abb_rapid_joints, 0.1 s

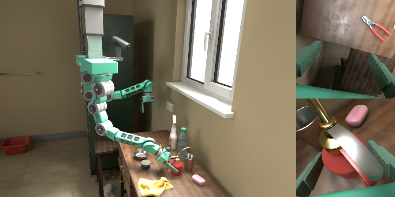R joints 55 -22 30 82 30 -42 -12, 366 -672 48, 62 -55 -56, -66 -75 0, 93. L joints -24 1 72 39 139 140 -124, 478 -29 223, -4 -21 -98, -99 15 1, 104. Torso joints 296. Base. Camera -392 -1670 875, 45 85 -28, 89 -46 3
T_ROB_R: MoveAbsJ [54.7,-22.5,29.9,82.2,29.9,-41.6,-12.4], vmax, fine, tool0;
T_ROB_R: g_MoveTo 93.3;
T_ROB_L: MoveAbsJ [-23.8,1.5,71.6,38.8,139.0,139.6,-124.2], vmax, fine, tool0;
T_ROB_L: g_MoveTo 104.0;
Set_torso [295.8];
Set_base [0.0,0.0,0.0];

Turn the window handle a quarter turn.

T_ROB_R: MoveAbsJ [54.7,-22.5,29.9,82.2,30.0,-41.6,-12.5], vmax, fine, tool0;
T_ROB_R: g_MoveTo 97.5;
Set_base [-0.2,0.0,0.0];
